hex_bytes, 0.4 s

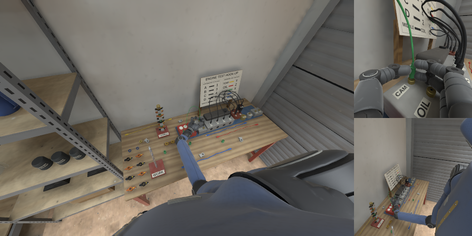R 235 919 799, 58 5 81, 81 -5 -58, 5, tips 0 -15 157, 15 11 159, -15 13 160. Base. Camera 1012, 0 75 66, 100 0 0

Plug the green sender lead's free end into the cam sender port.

7BB8057F8800800800FFF800800800800800800800800800800800800
